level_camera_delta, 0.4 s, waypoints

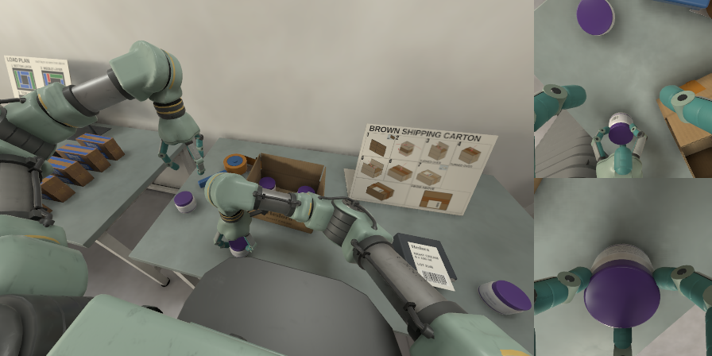R -87 533 253, 0 100 0, -12 0 -99, 59, tips 0 -39 146, 32 19 146, -32 18 146. L -217 337 393, 0 100 0, 26 0 96, 73, tips 0 44 146, 39 -22 147, -38 -22 147. Base. Head 14 45. Camera 592, 0 71 70, 100 0 0

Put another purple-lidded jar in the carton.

R501457501500500500485t500507498i489493497m510494497 L499501501500499500513t500507500i506497500m494496500 B500500500
